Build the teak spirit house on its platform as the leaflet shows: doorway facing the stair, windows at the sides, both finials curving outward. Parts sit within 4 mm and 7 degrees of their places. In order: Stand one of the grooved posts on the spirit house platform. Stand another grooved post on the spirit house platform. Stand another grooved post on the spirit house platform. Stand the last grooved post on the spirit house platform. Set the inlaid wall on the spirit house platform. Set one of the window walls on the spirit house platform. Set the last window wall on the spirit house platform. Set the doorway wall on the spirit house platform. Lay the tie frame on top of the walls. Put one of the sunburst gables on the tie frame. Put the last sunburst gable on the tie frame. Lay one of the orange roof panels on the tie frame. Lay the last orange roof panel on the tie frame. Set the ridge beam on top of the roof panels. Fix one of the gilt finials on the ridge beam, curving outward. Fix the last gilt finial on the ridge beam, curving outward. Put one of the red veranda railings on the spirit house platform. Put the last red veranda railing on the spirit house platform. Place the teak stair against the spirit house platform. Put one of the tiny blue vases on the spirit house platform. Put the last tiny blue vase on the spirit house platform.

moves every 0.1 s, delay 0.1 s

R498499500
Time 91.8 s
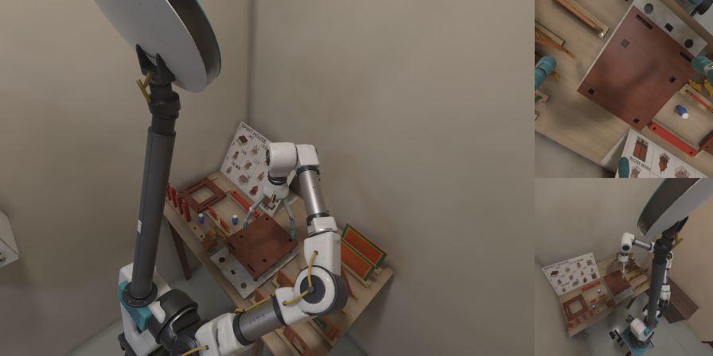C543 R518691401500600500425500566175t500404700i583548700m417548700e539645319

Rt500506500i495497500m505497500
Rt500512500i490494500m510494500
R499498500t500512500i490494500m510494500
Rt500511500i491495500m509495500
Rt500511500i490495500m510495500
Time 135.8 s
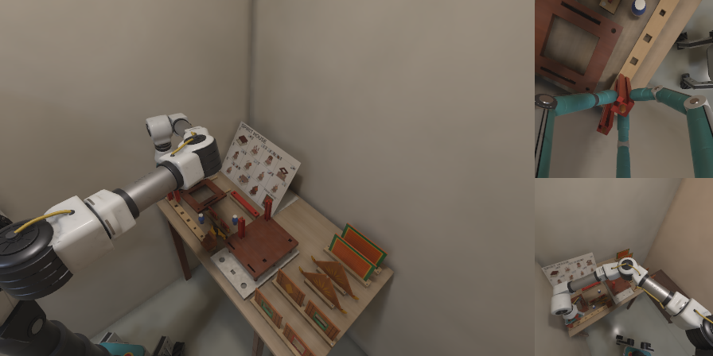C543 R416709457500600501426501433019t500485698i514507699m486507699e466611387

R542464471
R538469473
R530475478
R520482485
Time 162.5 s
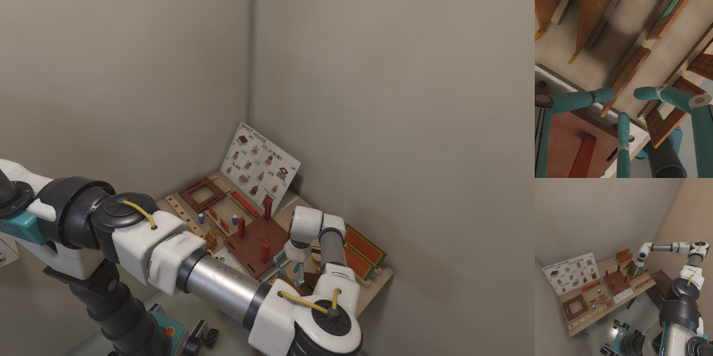C543 R536719362500600499428499430029t500479699i518510700m481510699e525606284

hold
hold
hold
hold
R498507500
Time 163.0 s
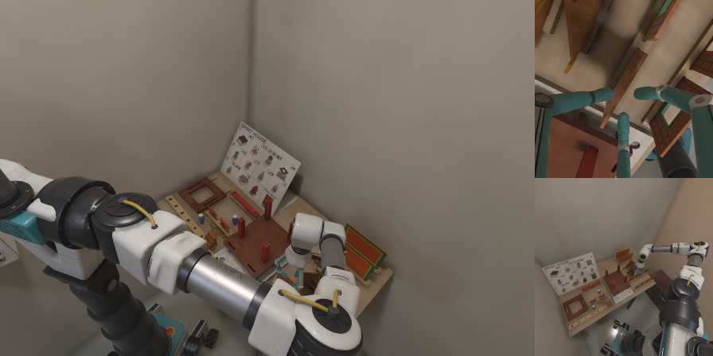C543 R537721362500600500426500433029t500479699i518510700m481510699e525606284

R497515500
R498521500
R498520500
R499514499
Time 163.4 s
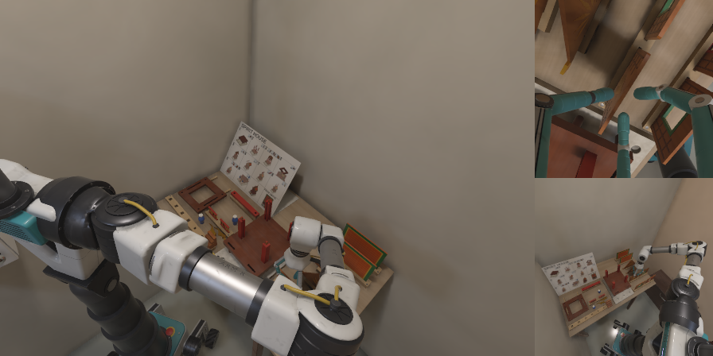C543 R537727362500600500426500433029t500479699i518510700m481510699e527607287

hold
hold
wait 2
Rt500505500i496497500m504498500
hold
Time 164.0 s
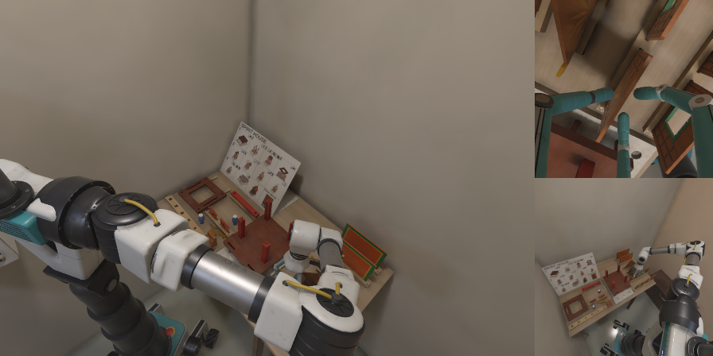C543 R537729362500600500426500433029t500479699i518510700m481510699e527607288

R498499500t500505500i495497500
Rt500505500i495498500m504498500
Rt500505500i495498500m504498500
Rt500505500i495498500
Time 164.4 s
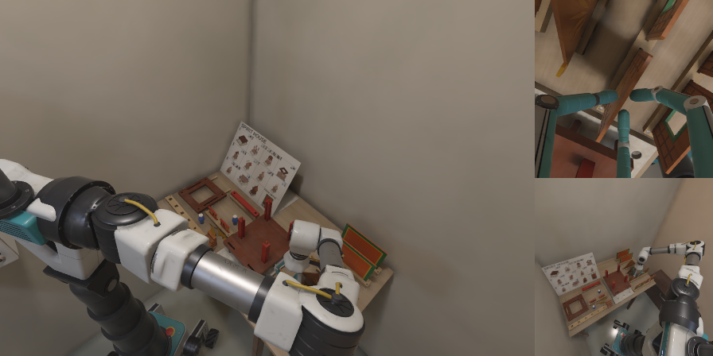C543 R537729362500600500426500433016t500486699i512507700m486508699e527607288

Rt500505500i496497500m504498500
Rt500505500i496497500m504498500
Rt500500499i500499500
Rt500499499m504497500
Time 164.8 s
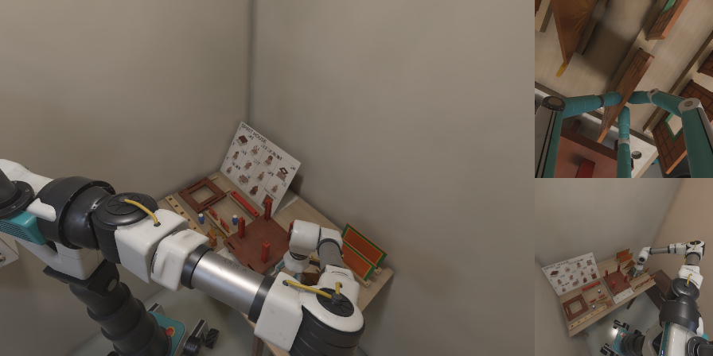C543 R537729362500600500426500433007t500490700i508506700m491506699e527607288

Rm504497500
Rm504497500
Rt500500501m504497500
Rt500503499i495497498m503497498
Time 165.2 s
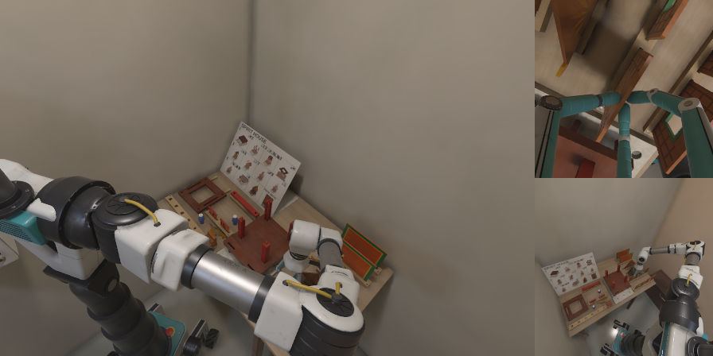C543 R537729362500600500426500433006t500488700i509505700m494504700e527607288

Rt500508497i490494496m507495496
Rt500512495i486492494m511493494
R499494500m512492494
R499487500
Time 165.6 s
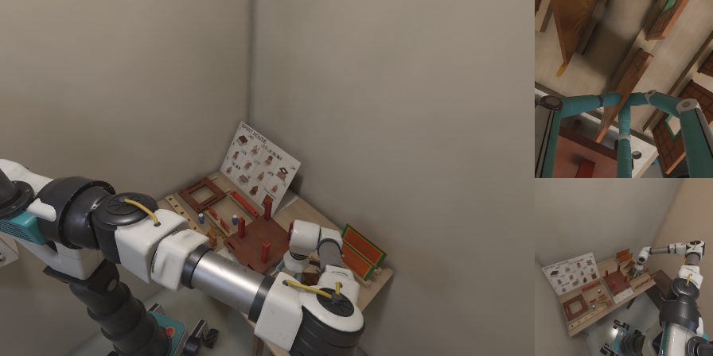C543 R537729362500600500426500433002t500490699i505504699m496503699e527607288

R499479500i488492495
R498474500
R498466502m511491495
R497455506e493500485
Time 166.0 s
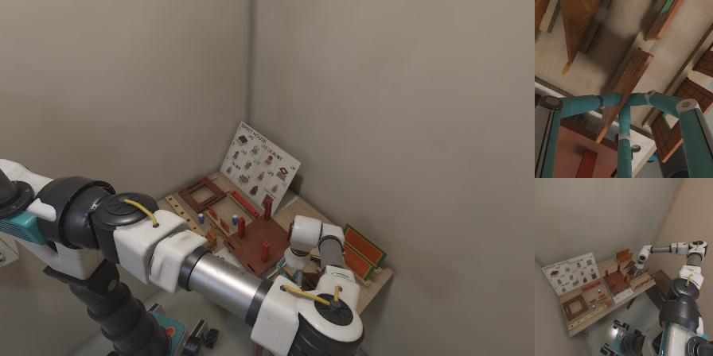C543 R537721362500600500426500433001t500490699i505503699m496503699e526606285

R496446513
R494441521
R492442530
R490446539
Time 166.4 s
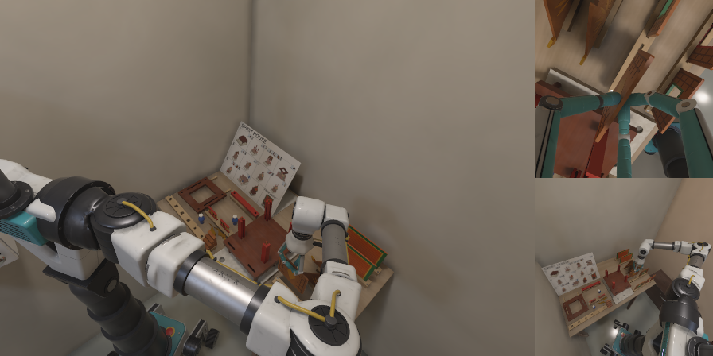C543 R536703368500600500426500433001t500490699i504503699m496503699e525606283

R489452545
R488457550500500499500
R488462555
R487466558
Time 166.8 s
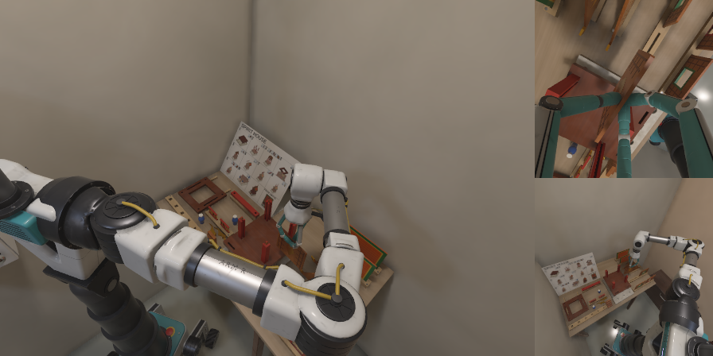C543 R533689384501600500426501433001t500490699i504503699m496503699e531606296

R486468559
R486470560
R486471559
R486472559501500499500
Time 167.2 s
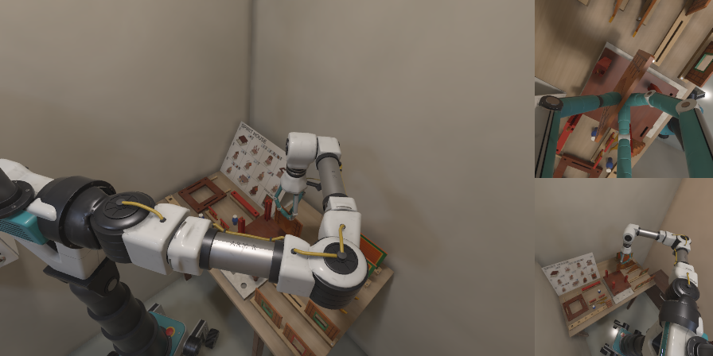C543 R530679405501600500426501433001t500490699i504503699m496503699e536607316

R487478552
R489488540
R493496524
R496499511
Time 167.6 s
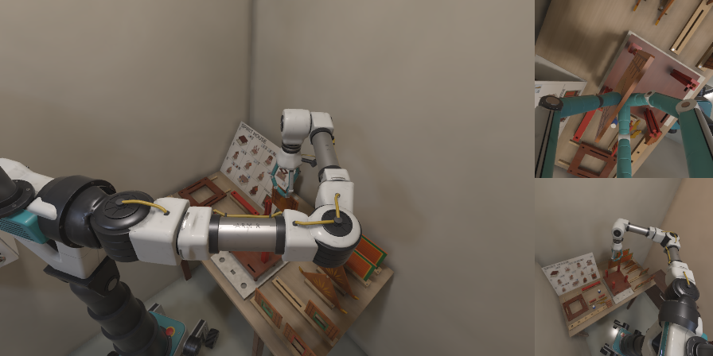C543 R527674420502600500426501433001t500490699i504503699m496503699e537608332

hold
hold
hold
R498502499499499500500
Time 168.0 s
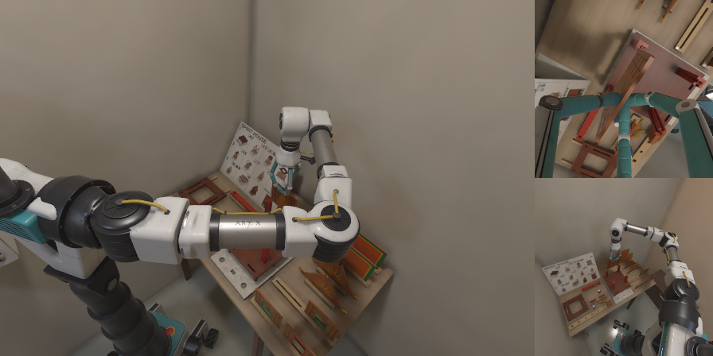C543 R527674421502600501426502433001t500490699i504503699m496503699e537608333

R498505499498497501500
R498507500
R498507500
Re501496500
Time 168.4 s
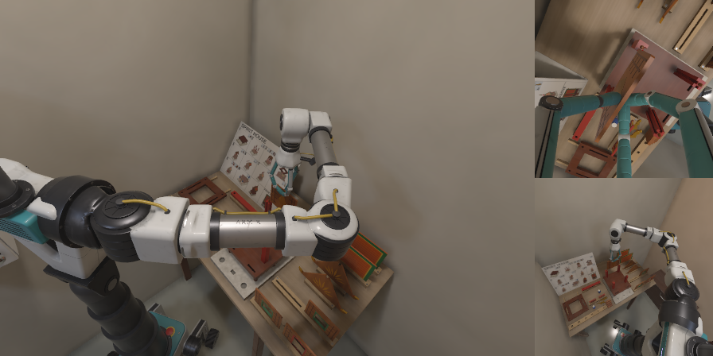C543 R527676421501600499428500431001t500490699i504503699m496503699e537608334

hold
R499499499500500500500
hold
R499499499
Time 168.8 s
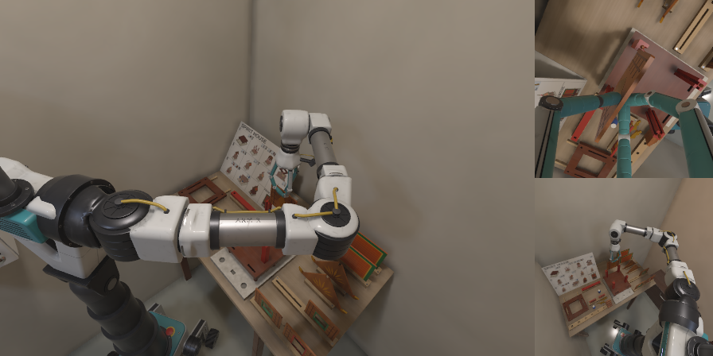C543 R527677421501600499428499431001t500490699i504503699m496503699e537607334

hold
R498499499
R497501498
R497503498
R498505499
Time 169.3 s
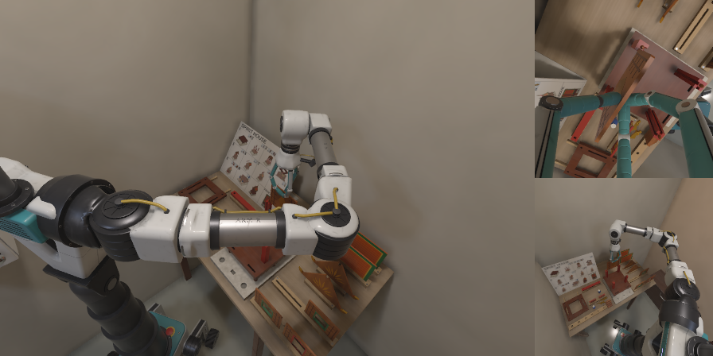C543 R527678421500600499428499431001t500490699i504503699m496503699e537607334

R498504499
hold
hold
hold
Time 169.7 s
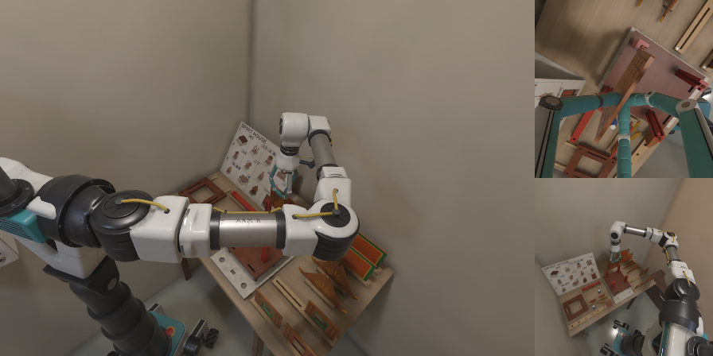C543 R527679421500600499428499431001t500490699i504503699m496503699e537607334

R499508499
R499518499
R499529499
R498536499
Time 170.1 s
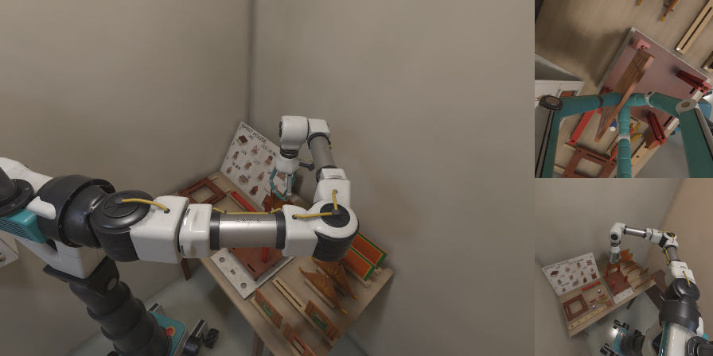C543 R527685421500600498428499431001t500490699i504503699m496503699e537609334

R498541499
R498543499
R499540499
R498535499
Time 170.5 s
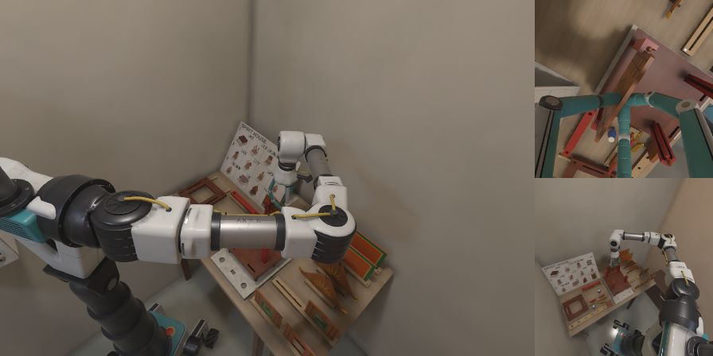C543 R527699421500600498428499431001t500490699i504503699m496503699e537612335

R498526499
R498517499
R499508499
R499503499
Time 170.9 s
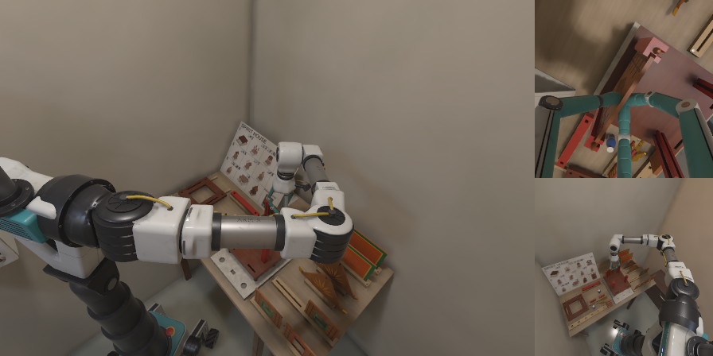C543 R527707421500600498428499431001t500490699i504503699m496503699e536614336

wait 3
Rt500505498i494496497m505495497
Rt500499500i500500501m500500501
Ri501501500m499501500
Rt500499500i502501500m499501500
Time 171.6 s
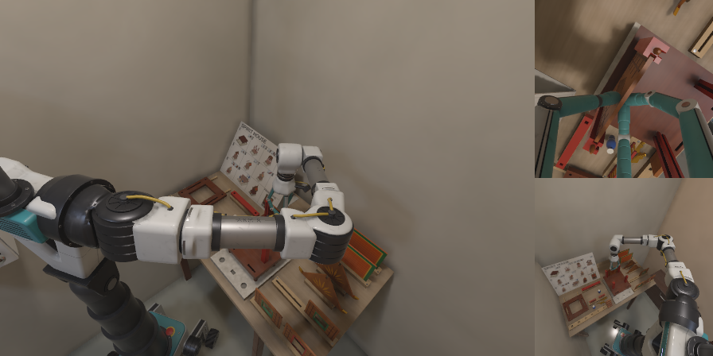C543 R527707421500600499428499431005t500488699i506505699m494504699e536614336

Rt500499500i502501499m498501499
Rt500498500i502501500m498501500
Rt500494500i507504500m492504500
Ri507503500
Rt500497500i506503500m494503500
hold
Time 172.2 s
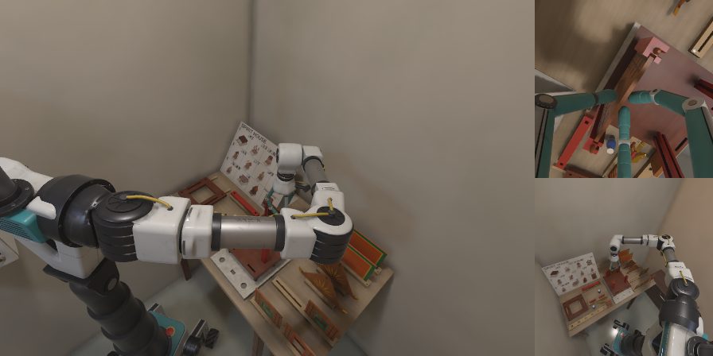C543 R527707421500600499428499431020t500482699i513508699m487508699e536614336

R498495499
R498488500m499500500
R498482500
R498480500
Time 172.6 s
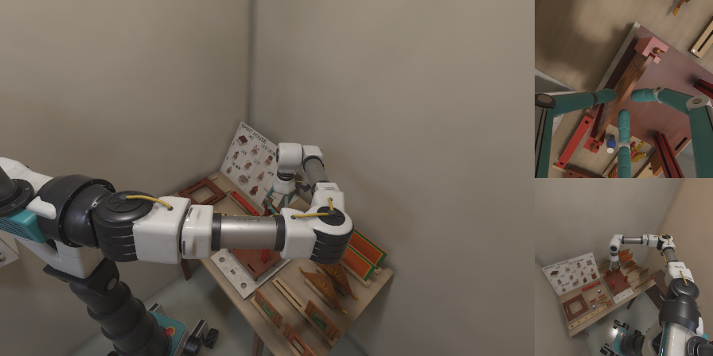C543 R527705421500600499428499431022t500482699i514509699m485509699e537613335

R498484499
hold
R499495499
hold
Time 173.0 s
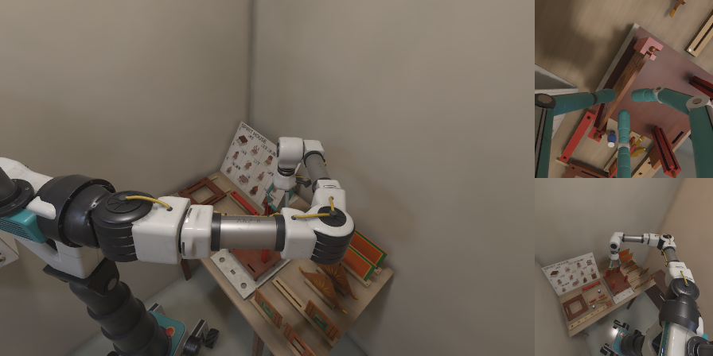C543 R527700421501600499428499431022t500482699i514509699m485509699e537613335

hold
hold
R497489492t500496500i504502500m497502500
R496479482
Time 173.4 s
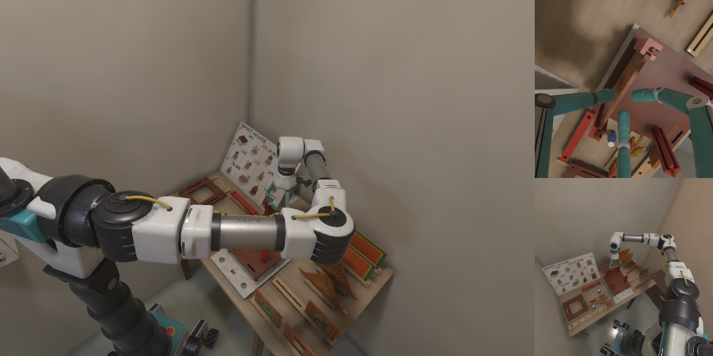C543 R527700420500600499428499431023t500481699i515509699m484509699e537612334

R495474464m497502500
R494475448
R493481438
R492486433500501500500
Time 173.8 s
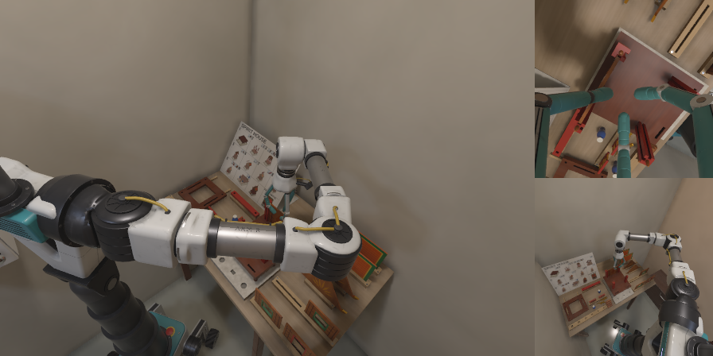C543 R525692406501600499428500431030t500478699i518511699m482511699e536609319

R492494432e490492432
R491502432
R491511433
R492518435500501501500e478496437
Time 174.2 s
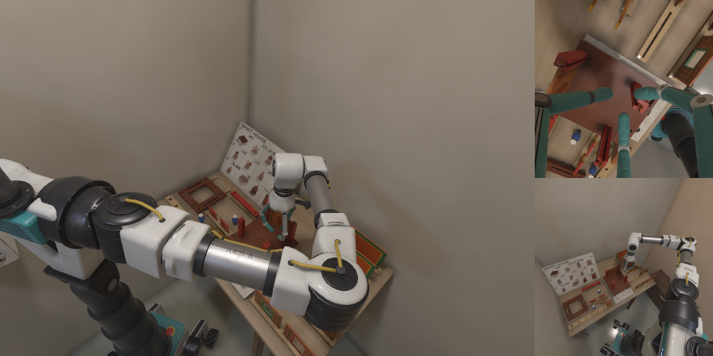C543 R522692384501600500427501431030t500478699i518511699m481511699e531606297

R493525437
R492531440
R492537442
R492539444e474492458
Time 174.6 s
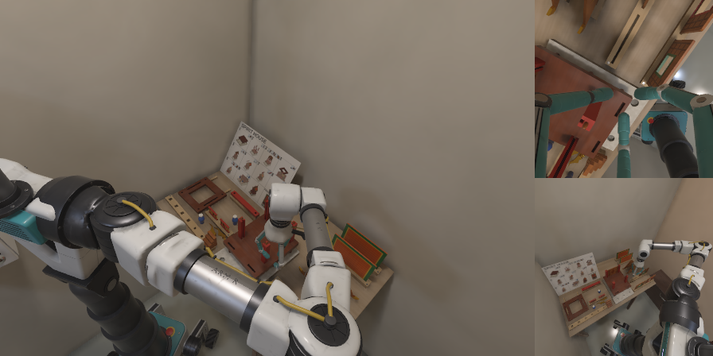C543 R519702364501600500427500432030t500478699i518511699m482511699e522604279

R493540446500501500500e475492464
R494540449e477492468
R495536460e485494481
R496530473e492498490
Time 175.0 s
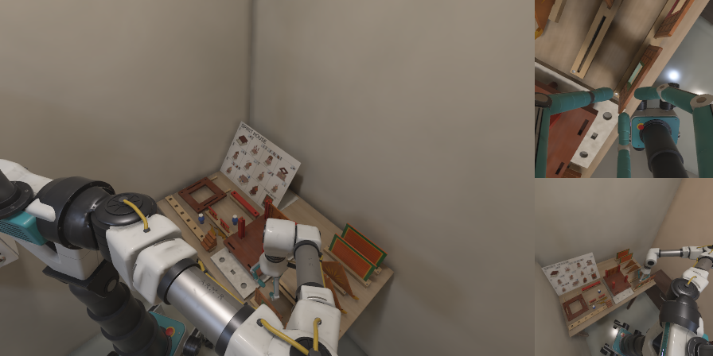C543 R517716347500600500426500432030t500478699i518511699m482511699e514601269

R497519487
R499509495
hold
hold
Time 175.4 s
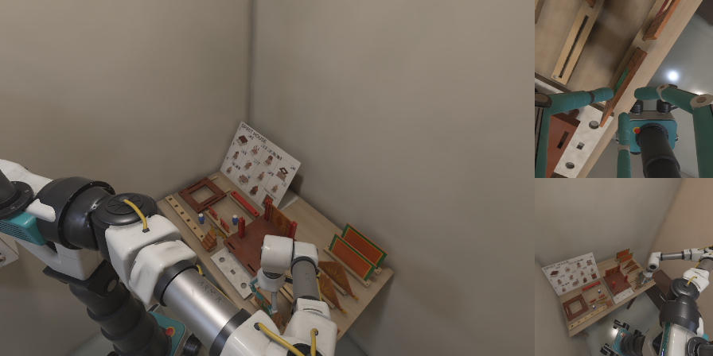C543 R516721343500600500426500433030t500478699i518511699m482511699e514601268

hold
hold
hold
R499499501
R499499502
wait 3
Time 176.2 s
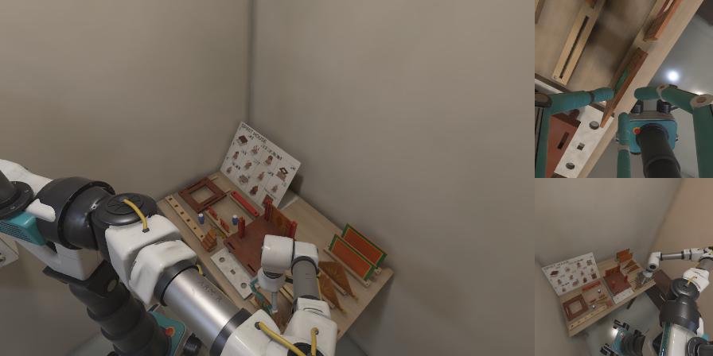C543 R517721344500600500426500433030t500478699i518511699m482511699e514601268

hold
R499508500
R499516500
R499522500
R498521500
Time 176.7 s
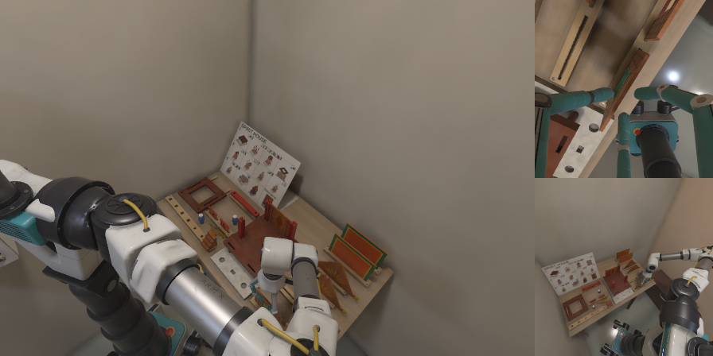C543 R517726344500600500426500432030t500478699i518511699m482511699e516602270

R498515500
hold
hold
hold
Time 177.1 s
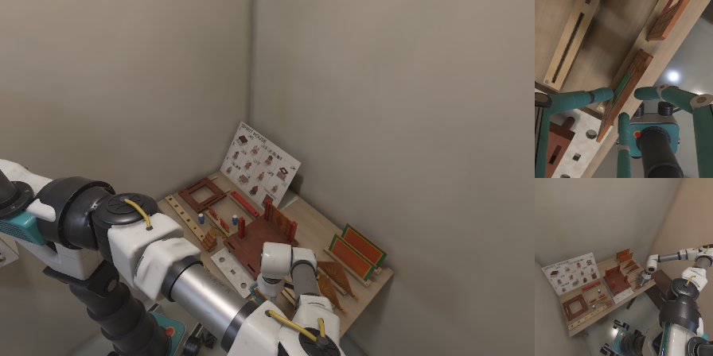C543 R517729343500600500426500433030t500478699i518511699m482511699e518603273

hold
R499499501
Rt500501500i499499500m502499500
Rt500504500i497498500m504498500
hold
Rt500504500i497498500m504498500
Rt500504500i497498500m504498500
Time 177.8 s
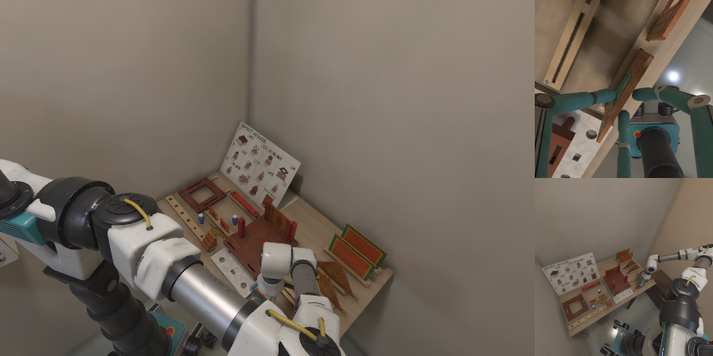C543 R517729344500600500426500433022t500482699i515509699m485509699e518603273

Rm504498500
Rt500504500i497498500m504498500
Rt500504500i497498500m504497500
Rm504497500
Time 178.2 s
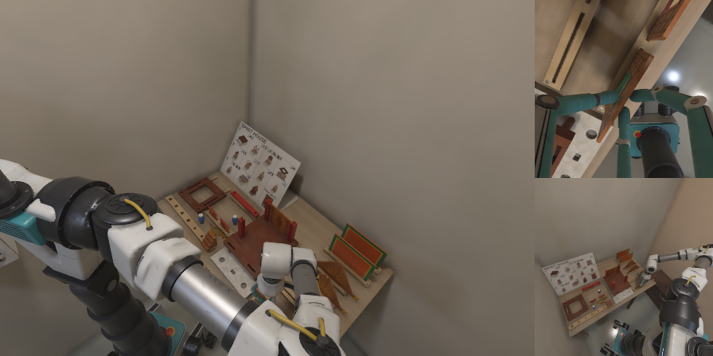C543 R517729344500600500426500433012t500487699i512507699m490506699e518603273

Rt500504500i497498500m504497500
Ri497498501m504497500
Rt500499501m500499500
Rt500498500i496498500
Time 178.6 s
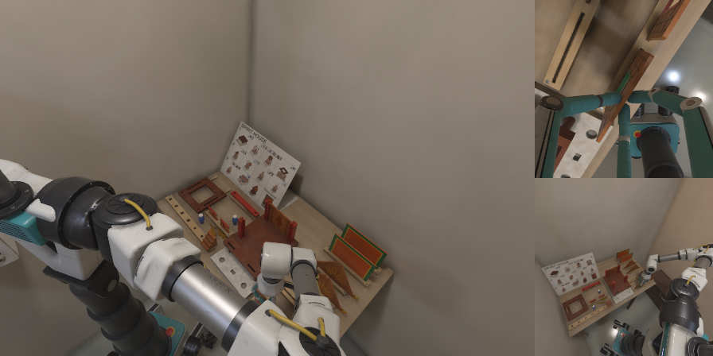C543 R517729344500600500426500433007t500489700i509505700m493504700e518603273

Ri495497500
Ri495497500
Rt500501500i499499500m501500500
Rt500506498i496497497m506497497
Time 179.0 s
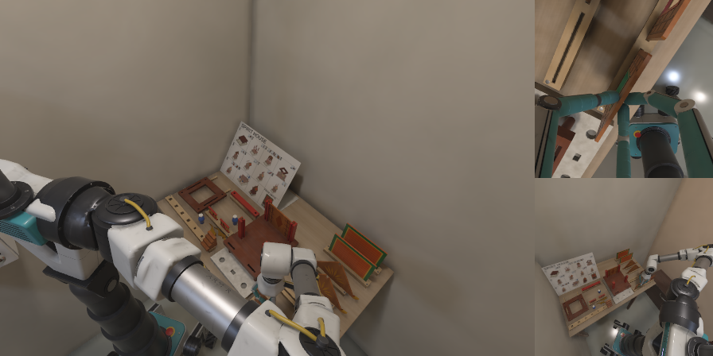C543 R517729344500600500426500433003t500488699i505503699m494503699e518603273

Rt500510497i491494495m512494495
R499498500t500511496i487492494m514492494
R499491500
R499482500
R498475501t500510497e490497487
R497469504500498500500e489497485
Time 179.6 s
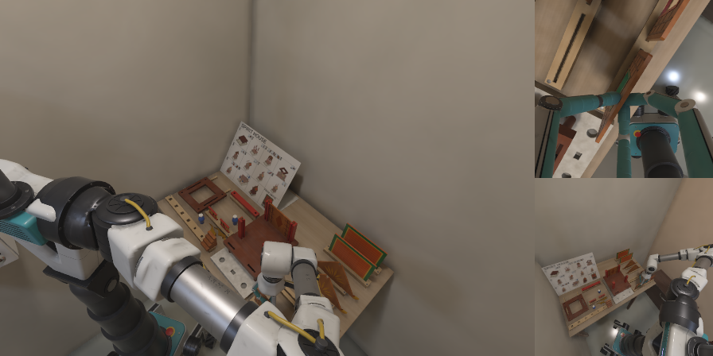C543 R517726344500600500426500433001t500489699i504503699m495503698e516602270

R496460511500494500500
R495450520500489500500
R494443528500484500500
R492441533500481500500e506501508
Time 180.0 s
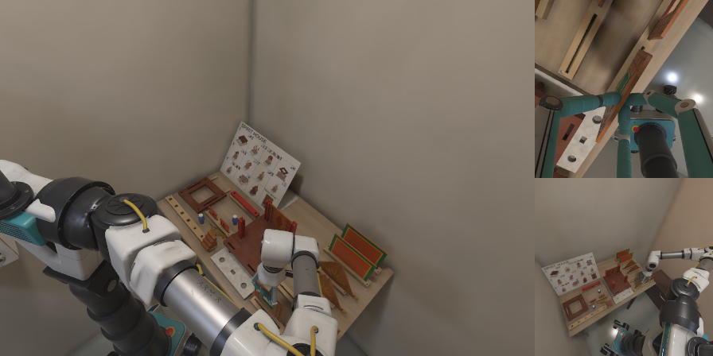C543 R516713348501600500432501427001t500490699i504503699m495503698e514600268

R491440536500479500500e510505513
R491441538500478500500e514507518
R491441539500478500500
R490442540500477500500
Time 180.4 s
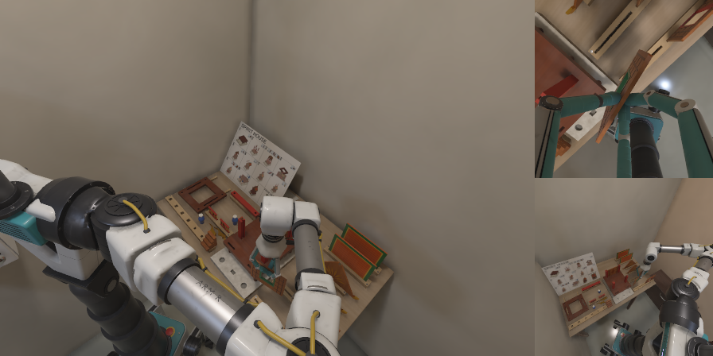C543 R514693360501600501451501413001t500490699i504503699m495503698e519602274

R490443542500476500500
R489446544500474500500
R488451549500471500500
R487458554500468500500
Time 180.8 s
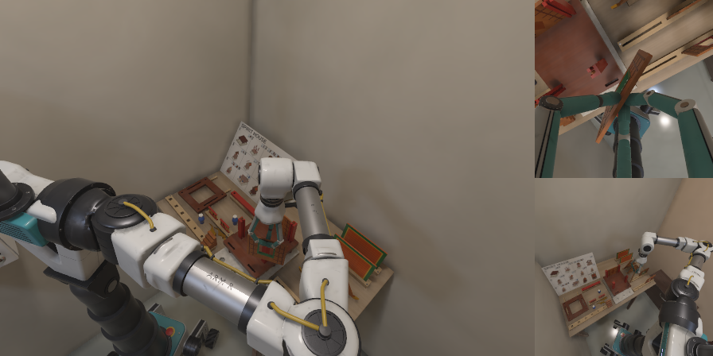C543 R512675374500600501477501403001t500490699i504503699m495503698e527604289

R486468560500466500500
R486479564500464500500e519505572
R485493565501462500500e513505571
R484505566501462500500
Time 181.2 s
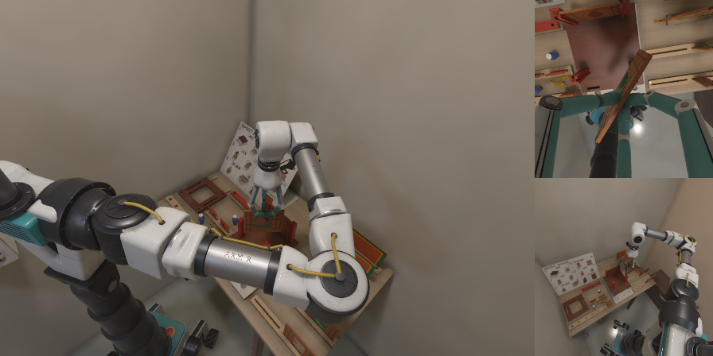C543 R509665394500600501517501401001t500490699i504503699m495503698e536606314

R484515564502462499500e504507563
R485519561502464499500e500507558
R488520548502471499500e498505543
R491519533501480500500
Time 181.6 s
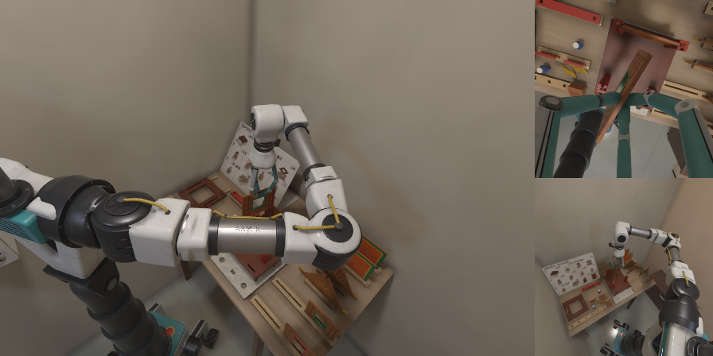C543 R504671418499600501560501420001t500490699i504503699m495503698e537609335

R495513517501489500500
hold
hold
hold
